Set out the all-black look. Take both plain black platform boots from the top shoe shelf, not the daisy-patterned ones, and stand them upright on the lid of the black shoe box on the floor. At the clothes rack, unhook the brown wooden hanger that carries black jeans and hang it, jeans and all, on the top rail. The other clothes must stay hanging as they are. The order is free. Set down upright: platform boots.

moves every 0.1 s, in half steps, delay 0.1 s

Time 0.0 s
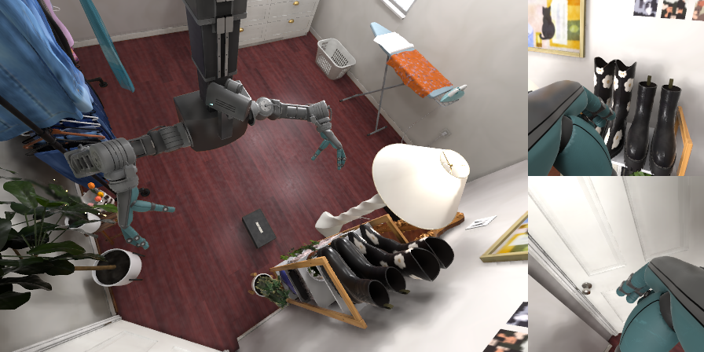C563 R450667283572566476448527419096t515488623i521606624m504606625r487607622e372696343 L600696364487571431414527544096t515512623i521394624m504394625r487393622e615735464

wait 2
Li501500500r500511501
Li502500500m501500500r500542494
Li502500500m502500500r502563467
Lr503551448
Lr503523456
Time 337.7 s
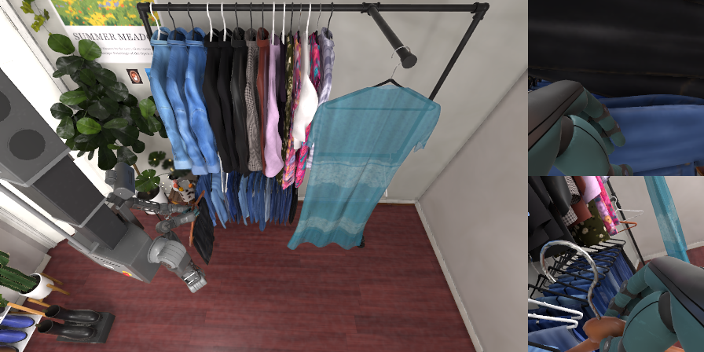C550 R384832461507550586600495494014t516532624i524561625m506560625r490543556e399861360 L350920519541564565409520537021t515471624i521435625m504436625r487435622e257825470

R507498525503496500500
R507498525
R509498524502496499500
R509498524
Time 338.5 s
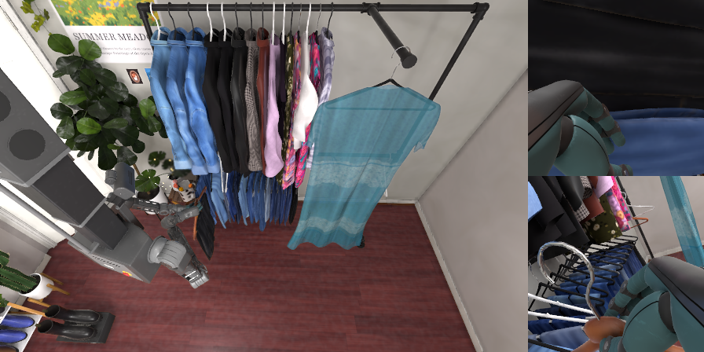C550 R387832471504547588600496498014t516531624i524561625m506559625r490543556e401860366 L350920519541564565409520537021t515471624i521435625m504436625r487435622e257825470

R509498524502496499500
R509496524
R509496524503498500500
R506496521503498500500t504529488
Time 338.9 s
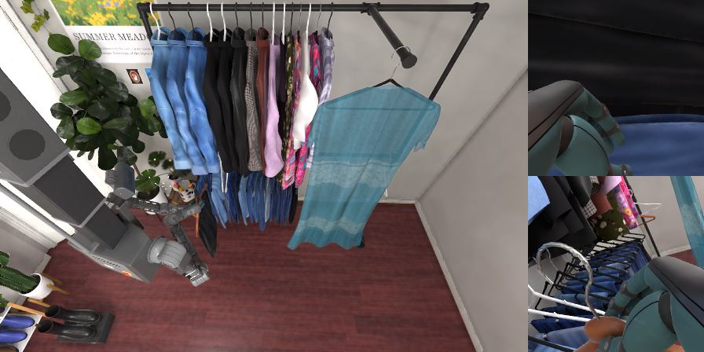C550 R388832476501546589600495501014t516531624i524561625m506559625r490543556e402860368 L350920519541564565409520537021t515471624i521435625m504436625r487435622e257825470

R503498513
R502498506500498500500
hold
hold
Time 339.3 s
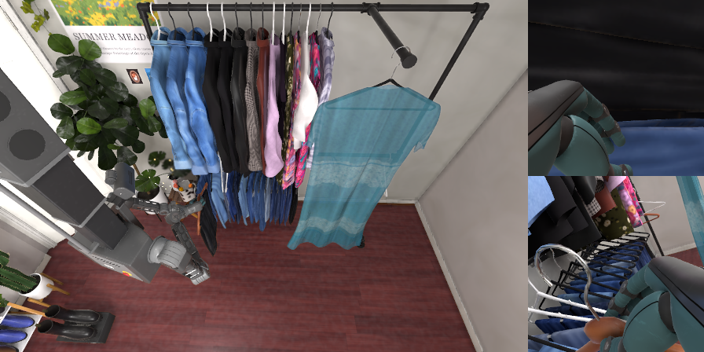C550 R389832480500545589600496502014t515531624i524561625m506559625r490543556e403860370 L350920519541564565409520537021t515471624i521435625m504436625r487435622e257825470

hold
hold
R500496500 L500500503
R498496501 L497500502 B500500498
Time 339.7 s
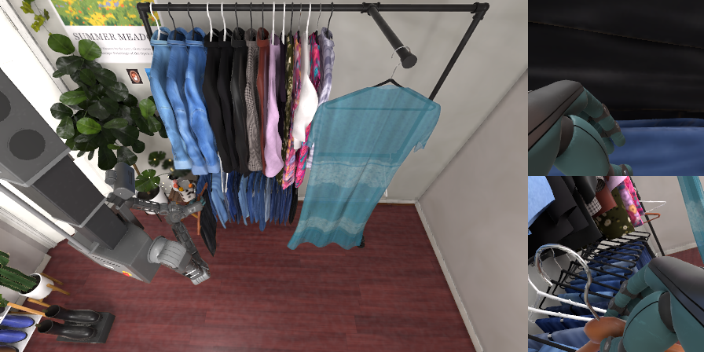C550 R389832480500545589600496502014t515531624i524561625m506559625r490543556e403860370 L350920519541564565409520537021t515471624i521435625m504436625r487435622e257825470

R494496505 L492500503500498500500 B500500496
R489496506500498500500 L487498503500496500500 B500499494
R488496507500496500500 L482500504500496500500 B500499493
R486496508502494499500 L480500503500496500500 B500499490
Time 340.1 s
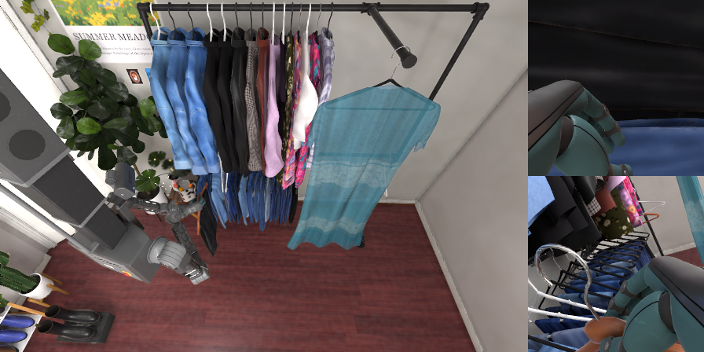C550 R389832480500546589600496502014t515531624i524561625m506559625r490543556e402860370 L350920519540564565409520537021t515471624i521435625m504436625r487435622e256825470

R480496510502494499500e501500512 L477500503500496500500 B500499488
R476498511500494500500e498500514 L470500503500494500500 B501499486
R475498514500494500500e493500513 L464500506500494500500 B501499485
R474496515500494500500e490500513 L463498508500494500500 B500498483
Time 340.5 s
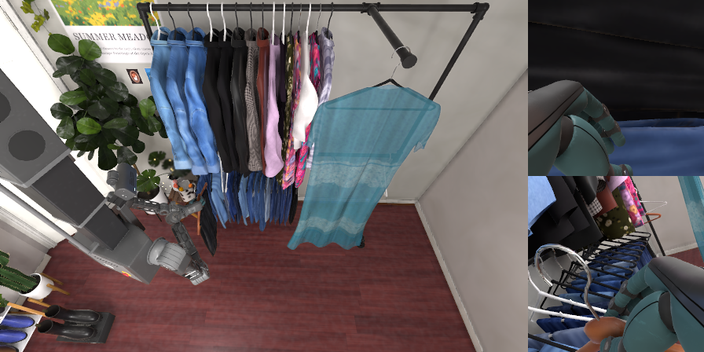C550 R389832480500545589600495503014t515531624i524561625m506559625r490543556e402860369 L350920518540564565409520537021t515471624i521435625m504436625r487435622e256825472

R470496513500492500500e490500516 L459500506500492500500 B500498481
R468496515500492500500e490500516 L458500502500492500500 B501498480
R466496519501492502500e490500516 L455500507500492500500 B501498479
R463496521501490502500e490500516 L452498510502490499500 B501498478
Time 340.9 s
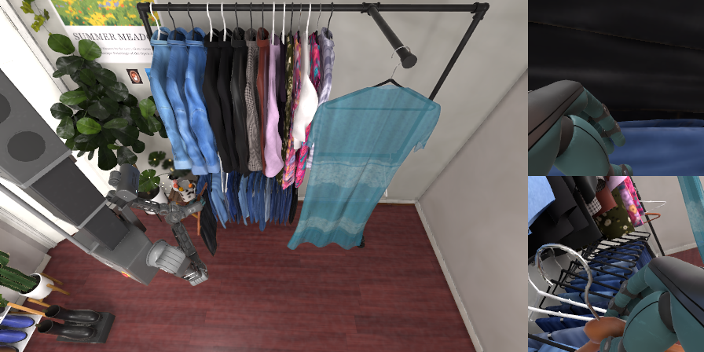C550 R389832480500546589600496502014t515531624i524561625m506559625r490543556e400860368 L350920518540565565409520537021t515471624i521435625m504436625r487435622e255824474

R462498520500490500500e490500516 L449500507500490500500 B501498477
R462496517502490499500e489498519 L450500504500490500500 B501498476
R461496518502490499500e488498517 L449498507500490500500 B501498476
R460496521500490500500m499487494e486498518 L447500506500490500500 B501498476
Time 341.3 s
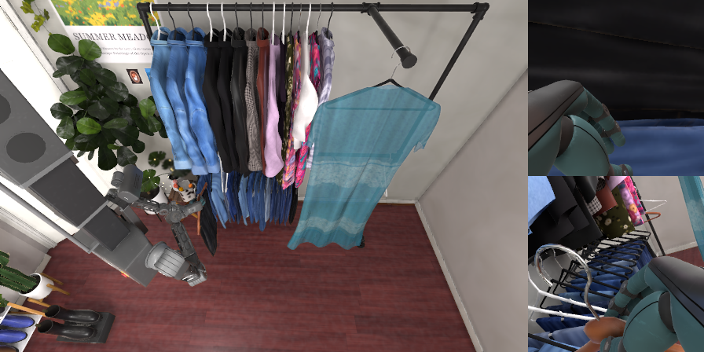C550 R389832480499545589600496503014t515531624i524561625m506559625r490543556e398860367 L349920519540564565409520536021t515471624i521435625m504436625r487435622e255823477

R460498521500490500500e488498520 L445500508500490500500 B501498476
R459498519500490500500e489498519 L448500508500492500500 B501498475
R461496518500490500500 L449500507500492500500 B501498475
R462496520500490500500 L451500505500490500500 B501498476
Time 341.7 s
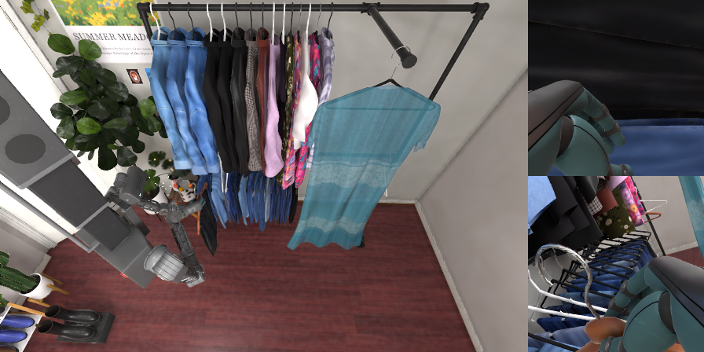C550 R389832480499545589600496503014t515532624i524561625m505559625r490543556e396860366 L349920519540564565409520536021t515471624i521435625m504436625r487435622e255822481

R464496518500490500500 L451500505500490500500 B501498477
R465498517500492500500 L451500505500490500500 B501498478
R467496516502492499500 L455498505500492500500 B501498479
R468496515502492499500e495498514 L457500506500492500500 B501499481
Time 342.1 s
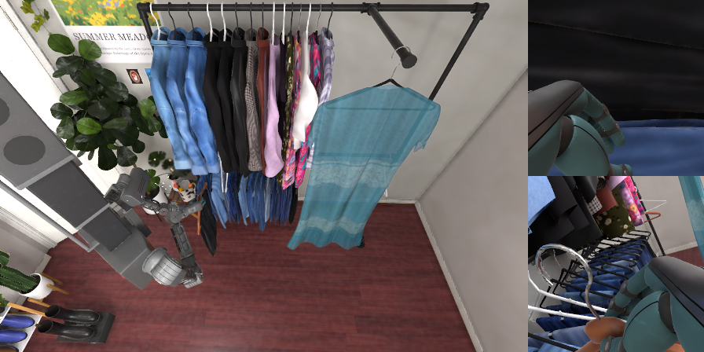C550 R389832480499546589600496503014t515532624i524561625m505559625r490543556e394859364 L349920519540564565409520537021t515471624i521435625m504436625r487435622e257820484

R470496513500492500500e497496512 L461500505500492500500 B501499482
R473496514500494500500e494496512 L464500506500494500500 B501499483
R476496511500494500500e493498511 L467500503500494500500 B501499484
R480498510500494500500e496500508 L472500504500494500500 B501499486
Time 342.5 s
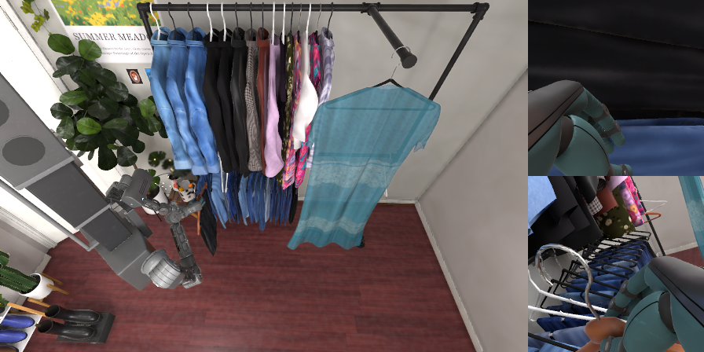C550 R389832480500545589600496503014t515532624i524561625m505559625r490543556e393858364 L349920519540564565409520537021t515471624i521435625m504436625r487435622e258818487

R482496509 L475500504 B500499488
R485496507500496500500 L480500503500496500500 B500499490
R487496505 L483500501 B501499492
R491498505 L488498501 B501499495
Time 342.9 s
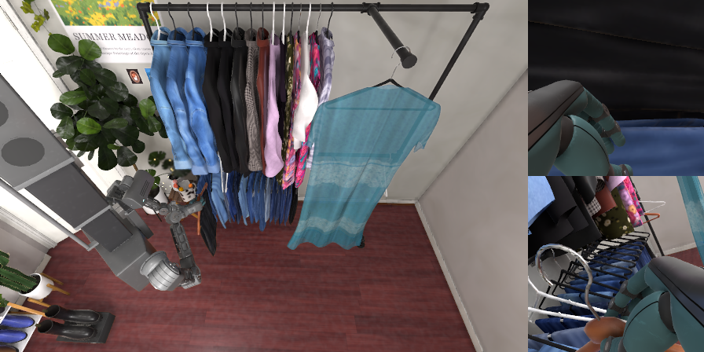C550 R389832480500545589600496502014t515532624i524561625m505559625r490543556e391858363 L349920519540565565409520537021t515471624i521435625m504436625r487435622e260817488

R495496504502498499500 L495498504502498499500 B500500497
L497500502
hold
hold
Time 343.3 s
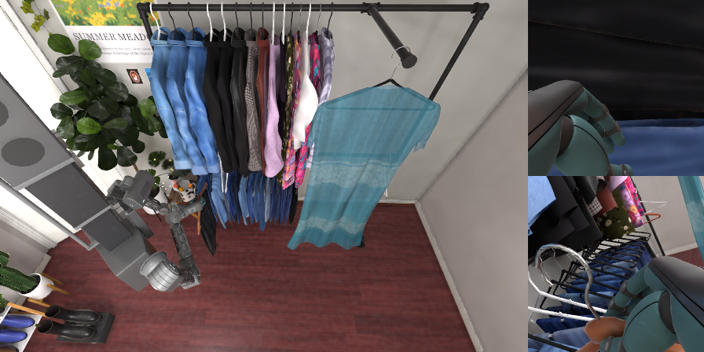C550 R389832480500545589600495503014t515532624i524561625m505559625r490543556e391858363 L349920519541564565409520537021t515471624i521435625m504436625r487435622e260817489

hold
hold
hold
hold
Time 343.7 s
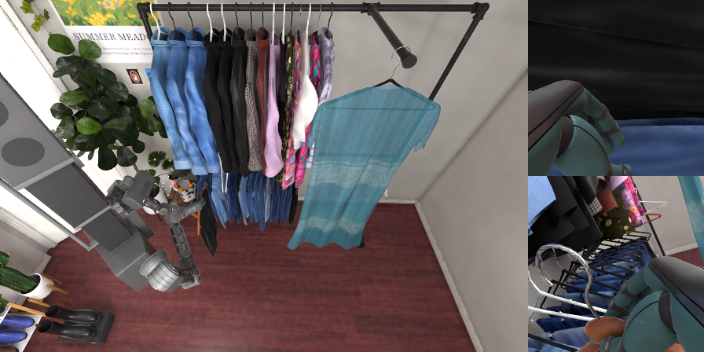C550 R389832480500545589600495503014t515532624i524561625m505559625r490543556e391858363 L349920519541564565409520537021t515471624i521435625m504436625r487435622e260817489

hold
hold
hold
Rt504529488i498485494m500488494
hold
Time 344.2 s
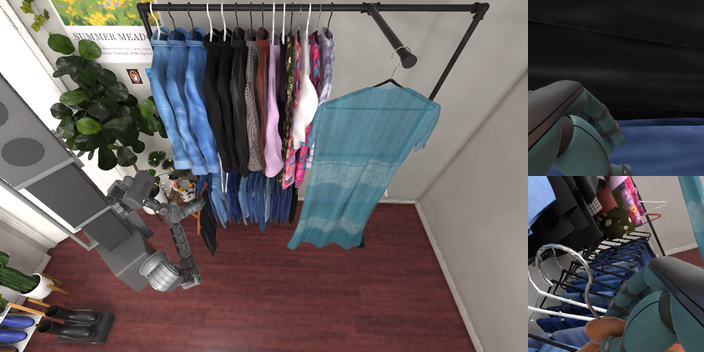C550 R389832480500545589600495503014t515532624i524561625m505559625r490543556e391858363 L349920519541564565409520537021t515471624i521435625m504436625r487435622e260817489

R501496502
R501492504e513496510
R501488507e521492517
R503484510e522490521
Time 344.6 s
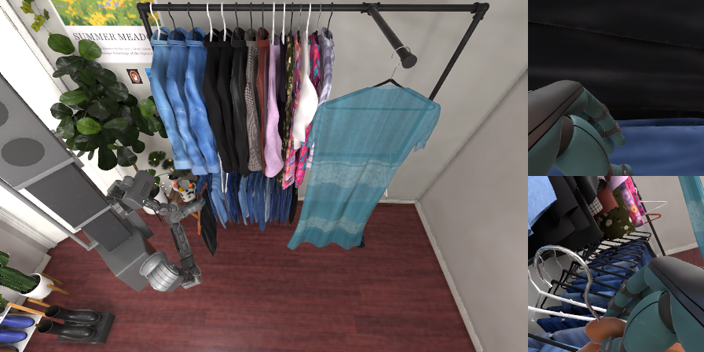C550 R389832480500545589600495503014t514532624i524561625m505560625r490543556e392858363 L349920519540564565409520537021t515471624i521435625m504436625r487435622e260817489

R503482513e519490524
R500482513e517490525
R500482513e517488525
R503480513e520486525
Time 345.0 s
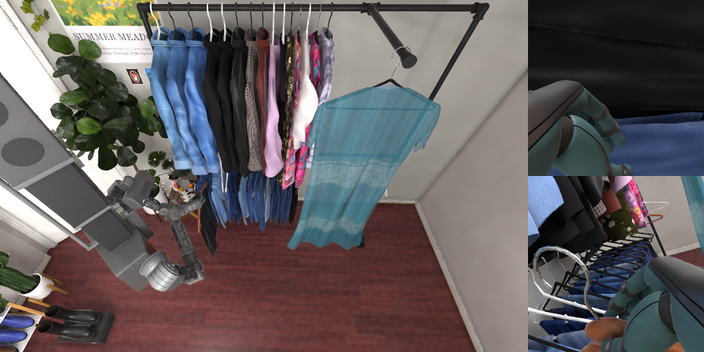C550 R389829483500545589600495503014t514532624i524561625m505560625r490543556e396856368 L349920519541564565409520537021t515471624i521435625m504436625r487435622e260817489

R505484513e519486524
R505490513e519488521
R506500511e520490512
R507508505e521492504
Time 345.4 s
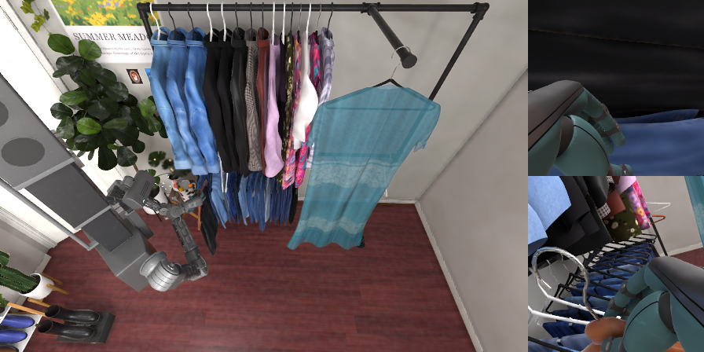C550 R389827486500545589600495503014t514532624i524561625m505560625r490543556e400853373 L349920519541564565409520537021t515471624i521435625m504436625r487435622e260817489

R506514498e518496496
R505518496e511500491
R505516496e505502491
R505516496e504504489
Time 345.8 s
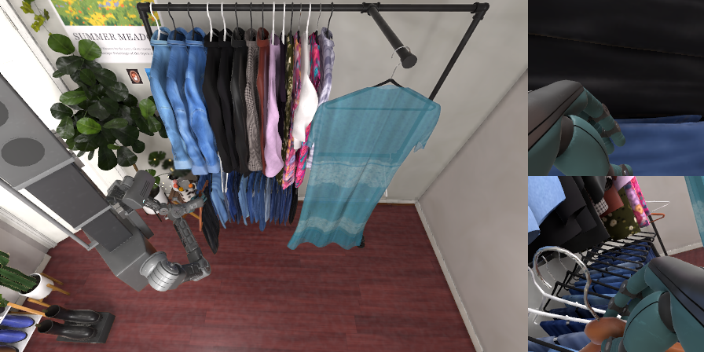C550 R390830486500545589600495503014t514532624i524561625m505560625r490543556e404853372 L349920519541564565409520537021t515471624i521435625m504436625r487435622e260817489

R503514498e503504490
R502512499e501502494
R497504502e498500501
R494494505e495498509
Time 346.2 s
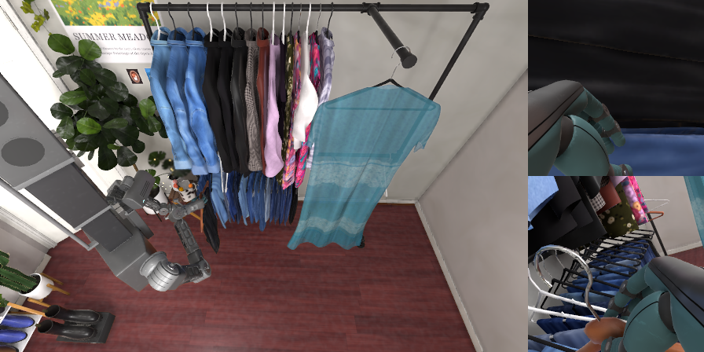C550 R391834485500545589600495503014t514532624i524561625m505560625r490543556e405854370 L349920519541564565409520537021t515471624i521435625m504436625r487435622e260817489

R492484509500502500500e492496516
R492482509
R493482508
R493482508
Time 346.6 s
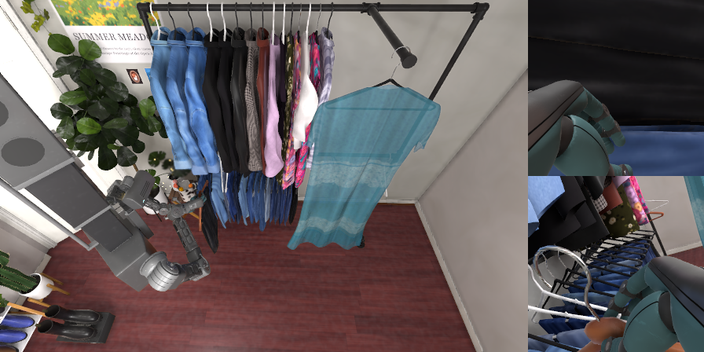C550 R389832487500545589600496502014t514532624i524561625m505560625r490543556e403853372 L349920519540564565409520537021t515471624i521435625m504436625r487435622e260817489

R495482507t506529488i497484494
R497484505e511490514
R500490503e521488511
R505500496e524492501
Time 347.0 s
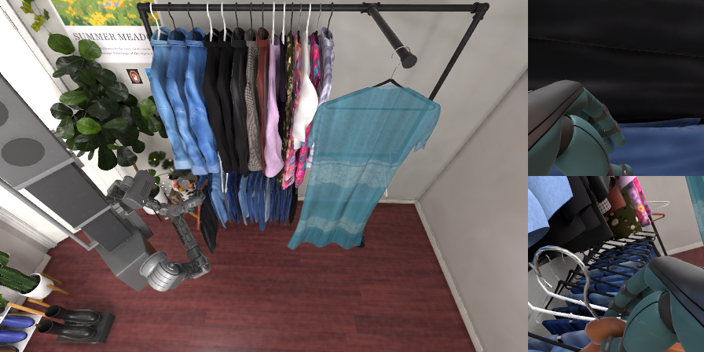C550 R388829488500545589600496502014t514531624i524561625m505559625r490543556e403852375 L349920519540564565409520537021t515471624i521435625m504436625r487435622e260817489

R509506493e521496494
R508508491
R505508493
R505508493
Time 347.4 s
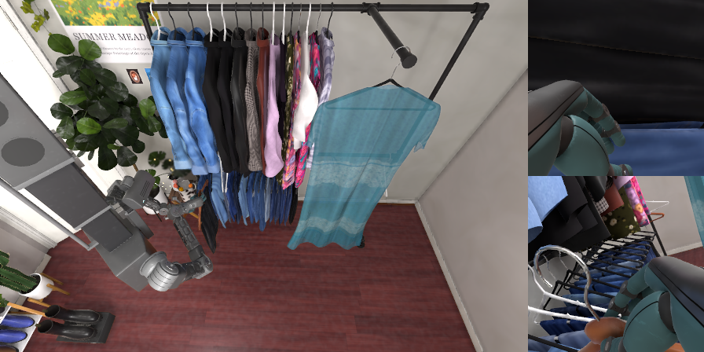C550 R389831487500545589600496502014t515531624i524561625m505559625r490543556e407851375 L349920519541564565409520537021t515471624i521435625m504436625r487435622e260817489

R508508494
R506504495
R503502498
hold
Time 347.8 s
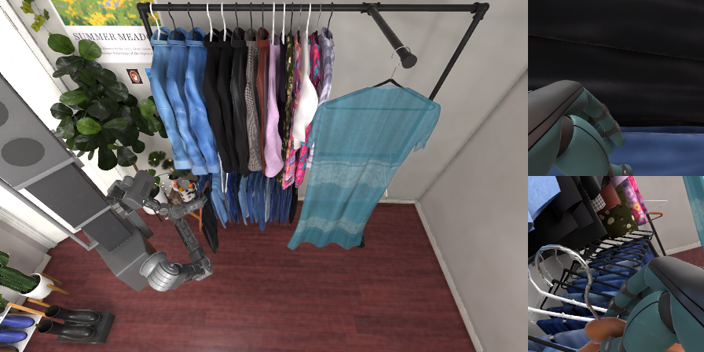C550 R390833486500545589600496502014t515531624i524561625m505559625r490543556e408851372 L349920519541564565409520537021t515471624i521435625m504436625r487435622e260817489

Ri497484493m501489495
hold
hold
hold
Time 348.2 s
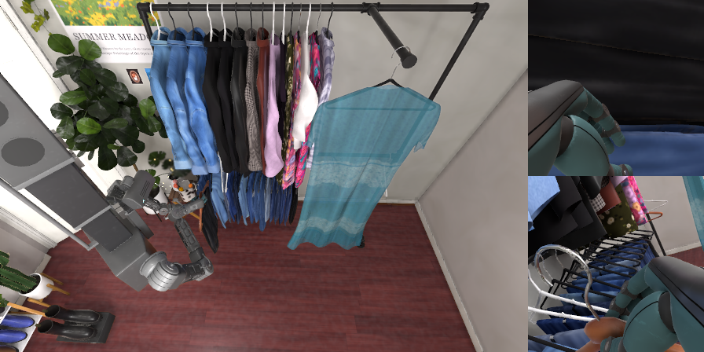C550 R390833486500545589600496502014t515531624i522561625m507560625r490543556e408851372 L349920519541564565409520537021t515471624i521435625m504436625r487435622e260817489

hold
R500494503
R498492504
R497492505
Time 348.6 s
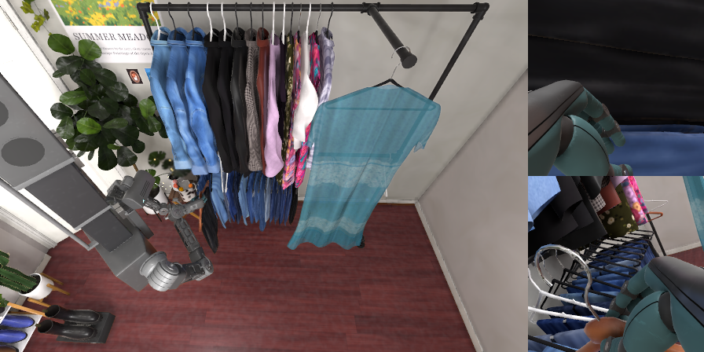C550 R390833486500545589600496502014t515531624i522561625m507560625r490543556e408851372 L349920519541564565409520537021t515471624i521435625m504436625r487435622e260817489

R497492505
R498492507
R498492507
R497494505
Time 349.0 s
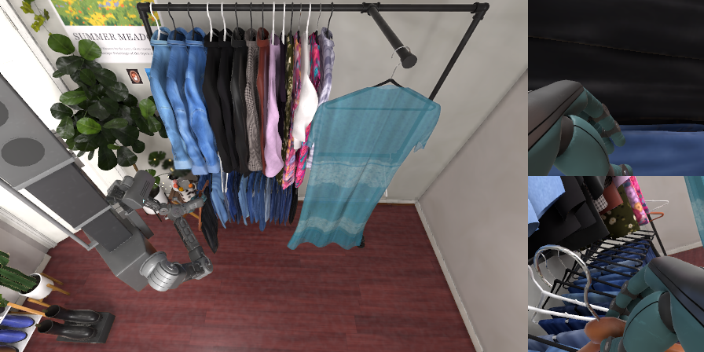C550 R390832487500545589600496502014t515531624i522561625m507560625r490543556e407851374 L349920519540564565409520537021t515471624i521435625m504436625r487435622e260817489

R498494504
R500494503
R502496499
R503498495
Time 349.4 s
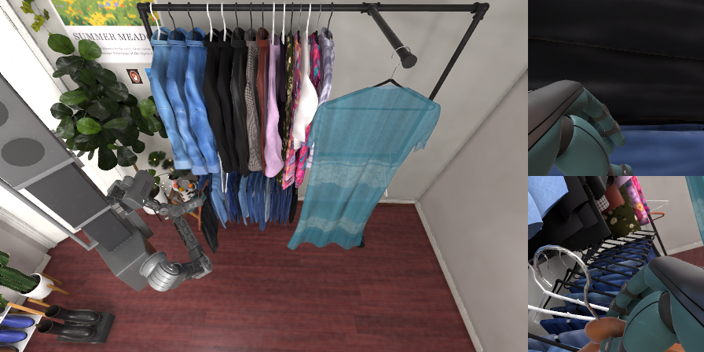C550 R389831488500545589600496502014t515531624i522561625m507560625r490543556e406851375 L349920519540564565409520537021t515471624i521435625m504436625r487435622e260817489

R505502491
R507502489
R505502491
R505502491
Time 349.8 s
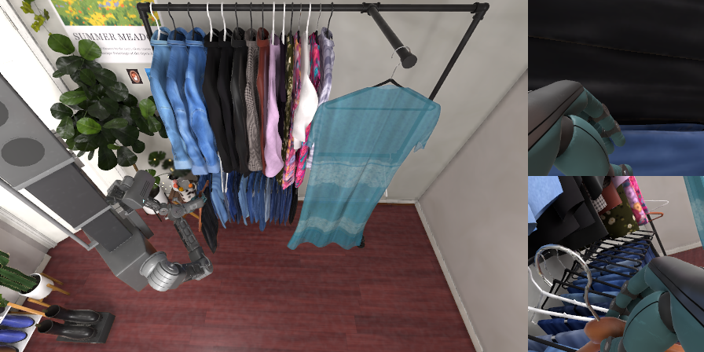C550 R390832486500545589600496502014t515531624i522561625m507560625r490543556e407851373 L349920519541564565409520537021t515471624i521435625m504436625r487435622e260817489

R504502492
R504500492
R502496499
R500494503e505496506
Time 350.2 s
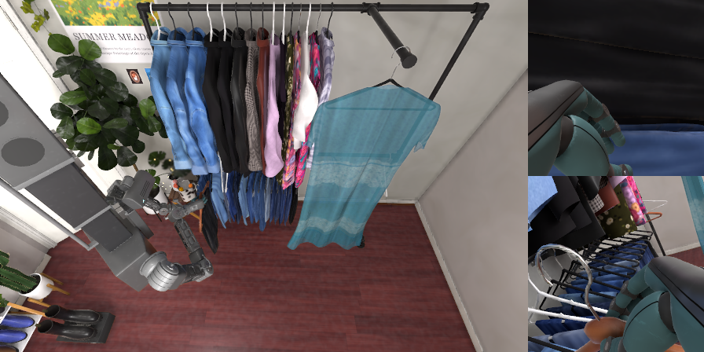C550 R391833485500545589600496502014t515531624i522561625m507560625r490543556e408852371 L349920519541564565409520537021t515471624i521435625m504436625r487435622e260817489

R497494505
R497494505
R495492504
R496490501
